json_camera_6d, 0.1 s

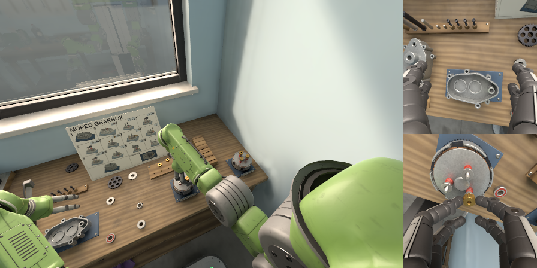R -55 209 720, 24 80 55, 62 -56 54, 17, tips 18 -16 147, 18 16 147, -18 16 146, -18 -15 147. L -554 279 570, -30 41 86, 89 -20 40, 126, tips 18 74 147, 18 -74 147, -18 -74 147, -18 74 147. Base. Camera 770, 0 -70 -72
{"right": {"position": [-0.055, 0.209, 0.720], "rotation": [-0.742, -0.210, 0.636, 0.625, -0.561, 0.543], "gripper": 0.017, "thumb": [0.018, -0.016, 0.147], "index": [0.018, 0.016, 0.147], "middle": [-0.018, 0.016, 0.146], "ring": [-0.018, -0.015, 0.147]}, "left": {"position": [-0.554, 0.279, 0.570], "rotation": [-0.342, -0.888, 0.308, 0.892, -0.204, 0.403], "gripper": 0.126, "thumb": [0.018, 0.074, 0.147], "index": [0.018, -0.074, 0.147], "middle": [-0.018, -0.074, 0.147], "ring": [-0.018, 0.074, 0.147]}, "base": [0.000, 0.000, 0.000]}

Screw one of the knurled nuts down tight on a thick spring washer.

{"right": {"position": [-0.062, 0.212, 0.716], "rotation": [-0.399, -0.402, 0.824, 0.907, -0.302, 0.292], "gripper": 0.000, "thumb": [0.018, -0.001, 0.140], "index": [0.018, -0.005, 0.137], "middle": [-0.018, -0.004, 0.137], "ring": [-0.018, 0.004, 0.138]}, "left": {"position": [-0.554, 0.279, 0.570], "rotation": [-0.342, -0.887, 0.310, 0.892, -0.203, 0.403], "gripper": 0.126, "thumb": [0.018, 0.074, 0.147], "index": [0.018, -0.074, 0.147], "middle": [-0.018, -0.074, 0.147], "ring": [-0.018, 0.074, 0.147]}, "base": [0.000, 0.000, 0.000]}
